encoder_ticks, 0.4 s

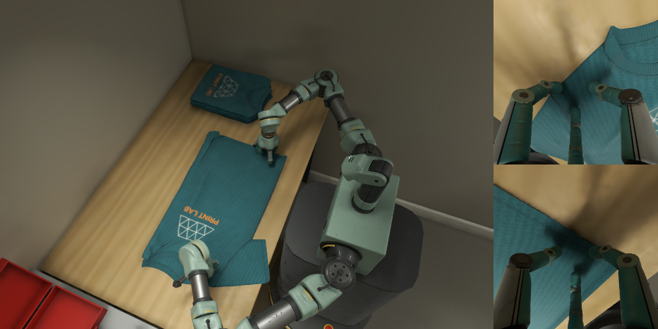R joints 98 58 -102 120 -119 101 32, 418 -279 30, -1 0 -100, -100 1 1, 48, tips 0 -32 147, 27 16 146, -28 16 147. L joints 97 57 -100 112 -120 102 21, 453 305 30, 0 0 -100, 100 -1 0, 48, tips 0 32 147, 28 -16 146, -28 -16 146. Torso joints 266. Base. Camera 156 553 1297, 22 -50 -84, -93 -37 -3
3167,2704,893,3416,690,3195,2407,48,0,-32,147,27,16,146,-28,16,147,3154,2702,908,3317,682,3212,2290,48,0,32,147,28,-16,146,-28,-16,146,266,0,0,2048

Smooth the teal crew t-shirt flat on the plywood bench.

3153,2705,891,3416,681,3183,2414,48,0,-32,147,27,16,146,-27,16,147,3139,2694,910,3305,683,3198,2293,48,0,32,147,28,-16,146,-28,-16,146,266,0,0,2048
